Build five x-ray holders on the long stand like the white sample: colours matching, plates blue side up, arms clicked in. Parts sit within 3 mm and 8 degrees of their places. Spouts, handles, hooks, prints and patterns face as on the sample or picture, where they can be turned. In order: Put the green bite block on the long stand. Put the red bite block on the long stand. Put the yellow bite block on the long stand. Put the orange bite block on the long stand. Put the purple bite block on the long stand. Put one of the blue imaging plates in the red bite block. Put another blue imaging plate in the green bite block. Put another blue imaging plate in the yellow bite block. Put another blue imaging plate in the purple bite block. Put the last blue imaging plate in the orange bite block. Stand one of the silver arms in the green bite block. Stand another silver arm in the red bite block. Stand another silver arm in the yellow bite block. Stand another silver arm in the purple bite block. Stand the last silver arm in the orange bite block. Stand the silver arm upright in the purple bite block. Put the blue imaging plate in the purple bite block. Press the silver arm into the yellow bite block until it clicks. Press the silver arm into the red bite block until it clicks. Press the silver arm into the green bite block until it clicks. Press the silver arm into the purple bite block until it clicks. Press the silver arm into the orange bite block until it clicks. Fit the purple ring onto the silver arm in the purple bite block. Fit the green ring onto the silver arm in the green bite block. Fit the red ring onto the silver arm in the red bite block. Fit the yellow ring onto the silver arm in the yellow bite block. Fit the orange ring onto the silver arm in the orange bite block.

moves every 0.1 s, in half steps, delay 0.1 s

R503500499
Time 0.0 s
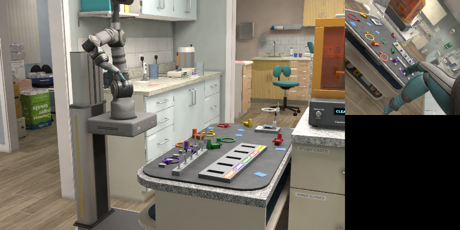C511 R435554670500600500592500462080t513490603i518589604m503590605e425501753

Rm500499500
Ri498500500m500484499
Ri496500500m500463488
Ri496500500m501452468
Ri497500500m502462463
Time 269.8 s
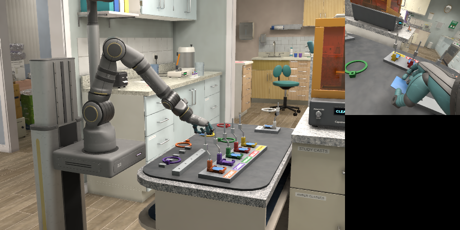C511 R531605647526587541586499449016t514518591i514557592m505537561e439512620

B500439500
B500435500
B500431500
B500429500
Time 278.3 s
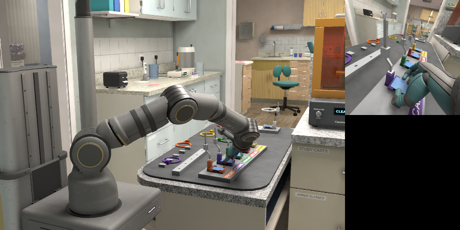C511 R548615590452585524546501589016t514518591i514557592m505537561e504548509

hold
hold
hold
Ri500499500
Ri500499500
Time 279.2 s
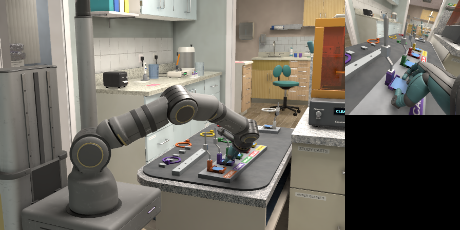C511 R548615590453585524546501589018t514517591i514558592m505537561e504547508

Rt499495500i499508500m500500501
Rt499497500
hold
hold
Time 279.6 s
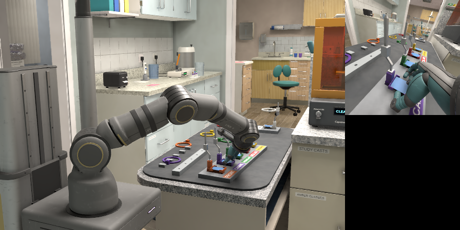C511 R548615590453585524546501589026t513512591i513566592m505537562e504547508

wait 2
R501486498
R503464497
R508442494
R511434491
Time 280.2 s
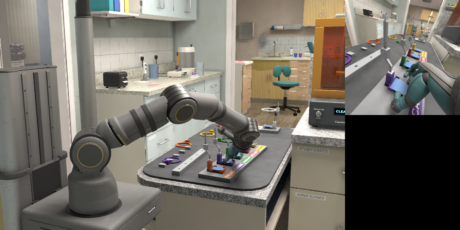C511 R548612590453585524546500589026t513512591i513566592m505537562e503545508

R511446491
R508470494
R503488497
hold
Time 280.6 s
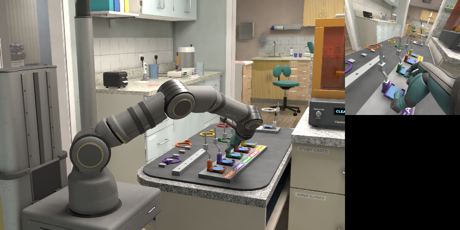C511 R550604589453585524546501589026t513512591i513566592m505537562e502544508

hold
R516486488499506496500
R534474477494514492500
R558456462489526488500
R574444452486532485500
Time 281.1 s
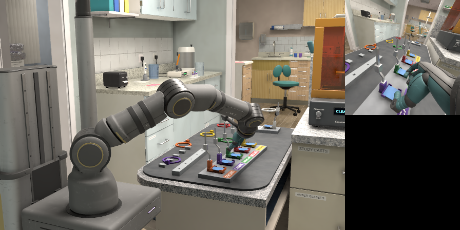C511 R554601586456587525551501586026t513512591i513566592m505537562e501541508

R584438440484538484500
R586436435484540484500
R583440430486540485500
R578442424490542486500
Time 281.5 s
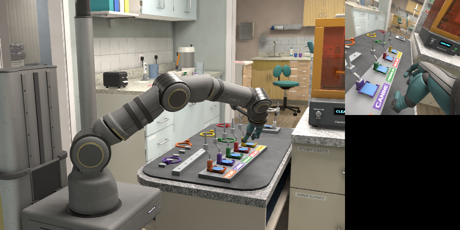C511 R570590576471592524569503572026t513512591i513566592m505537562e498537507

R574448418493542487500
R568452412495544488500
R557460405498544487500
R548466400502544486500
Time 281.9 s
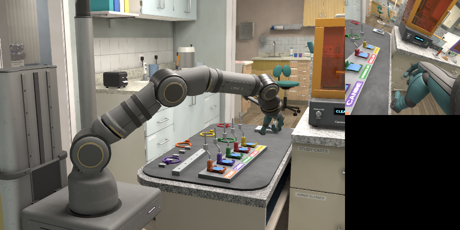C511 R584581561485595526586500551026t513512591i513566592m505537562e496533504

R540472393505544485500
R530478390507542485500
R522486385507542483500
R512490382508542482500
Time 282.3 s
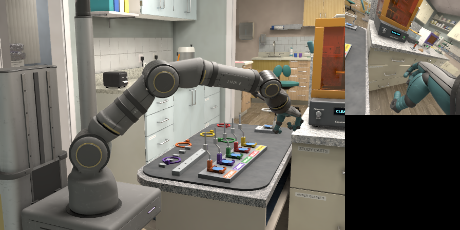C511 R591576542501595531596490526026t513512591i513566592m505537562e490526498

R503496377507540479500
R495500375503540478500
R488504371498538479500
R482508371496538480500
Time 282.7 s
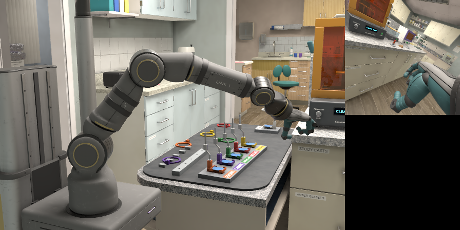C511 R593576520522592532597477500026t513512591i513566592m505537562e481519492

R476512369491536481500
R469514371488536484500
R464516373483536486500
R462516375480536490500
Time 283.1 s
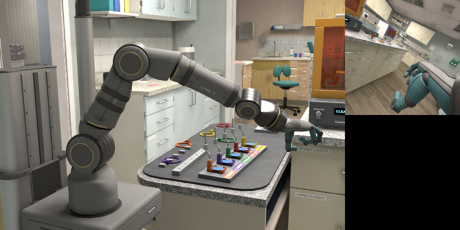C511 R589578497539590520591465480026t513512591i513566592m505537562e473515488

R461518377477534493500e477488507
R459520378474534496500e482492509
R458520380473536500500e489496509
R458518388472534502500e495498509
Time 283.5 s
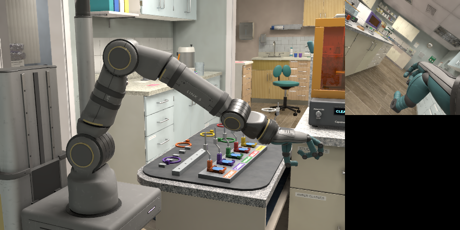C511 R582581474545589498584457466026t513512591i513566592m505537562e470513490

R466516409476528503500
R474512435482520503500
R486508464491512501500
hold
